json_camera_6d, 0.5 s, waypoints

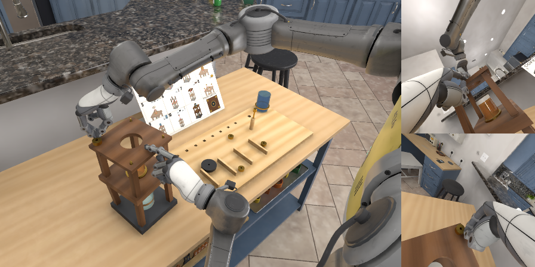R -275 2 778, -2 76 65, -100 4 -8, 0, tips 20 54 126, 21 60 134, 6 49 128, -11 45 62. L -120 100 777, -76 6 64, 40 83 39, 0, tips 27 -85 102, 30 -119 132, 5 -44 70, -11 -40 63. Base. Camera 836, 2 -76 -65
{"right": {"position": [-0.275, 0.002, 0.778], "rotation": [0.083, 0.651, -0.755, -0.996, 0.035, -0.079], "gripper": 0.000, "thumb": [0.020, 0.054, 0.126], "index": [0.021, 0.060, 0.134], "middle": [0.006, 0.049, 0.128], "ring": [-0.011, 0.045, 0.062]}, "left": {"position": [-0.120, 0.100, 0.777], "rotation": [0.506, -0.559, 0.657, 0.401, 0.827, 0.394], "gripper": 0.000, "thumb": [0.027, -0.085, 0.102], "index": [0.030, -0.119, 0.132], "middle": [0.005, -0.044, 0.070], "ring": [-0.011, -0.040, 0.063]}, "base": [0.000, 0.000, 0.000]}

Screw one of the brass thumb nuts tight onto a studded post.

{"right": {"position": [-0.275, 0.005, 0.775], "rotation": [0.084, 0.650, -0.755, -0.996, 0.038, -0.078], "gripper": 0.035, "thumb": [0.014, 0.025, 0.134], "index": [0.026, 0.079, 0.135], "middle": [0.007, 0.076, 0.135], "ring": [-0.011, 0.043, 0.070]}, "left": {"position": [-0.121, 0.104, 0.779], "rotation": [0.506, -0.550, 0.664, 0.412, 0.831, 0.375], "gripper": 0.000, "thumb": [0.028, -0.085, 0.102], "index": [0.030, -0.099, 0.137], "middle": [0.006, -0.043, 0.069], "ring": [-0.011, -0.040, 0.064]}, "base": [0.000, 0.000, 0.000]}
